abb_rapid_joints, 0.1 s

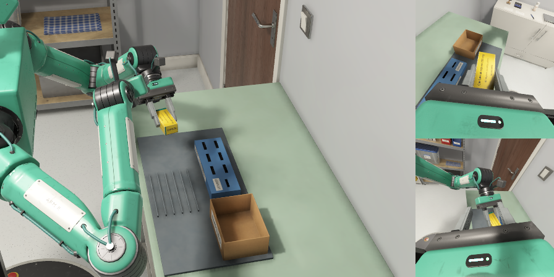R joints 75 50 -56 140 -100 47 -3, 417 -23 396, 28 88 -39, 92 -12 38, 60. L joints 40 29 -35 124 -108 73 -11, 502 12 245, 20 -82 -54, -97 -23 -1, 40. Torso joints 678. Base. Camera 352 -1312 1214, 16 77 -61, 98 -19 2
T_ROB_R: MoveAbsJ [75.3,50.4,-56.1,140.3,-99.7,47.5,-2.9], vmax, fine, tool0;
T_ROB_R: g_MoveTo 60.0;
T_ROB_L: MoveAbsJ [39.5,29.4,-35.5,124.4,-107.9,72.6,-11.5], vmax, fine, tool0;
T_ROB_L: g_MoveTo 39.6;
Set_torso [677.8];
Set_base [0.0,0.0,0.0];

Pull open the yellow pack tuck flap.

T_ROB_R: MoveAbsJ [76.0,47.5,-57.4,135.1,-91.8,49.3,-8.1], vmax, fine, tool0;
T_ROB_L: MoveAbsJ [40.0,35.7,-28.4,127.2,-100.6,73.8,-10.2], vmax, fine, tool0;
T_ROB_L: g_MoveTo 33.7;
Set_base [0.0,0.1,0.0];
